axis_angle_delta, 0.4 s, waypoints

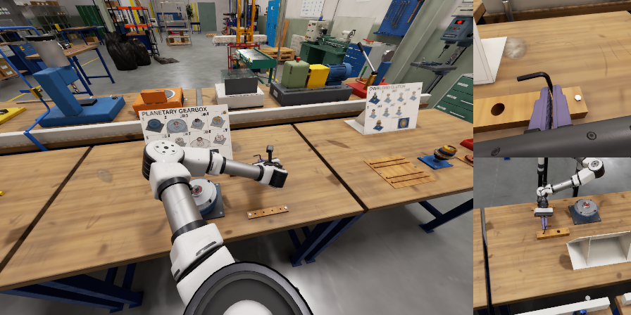R 815 -18 72, 84 22 -49, 34 -93 16, 5. Base. Camera 252 13 606, 72 12 -68, 16 -99 0

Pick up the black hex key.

position: 0.0 -0.1 -1.2; rotation: -0.05 1.00 0.04 0.6; gripper: 0.0
base: 0.0 0.0 0.0
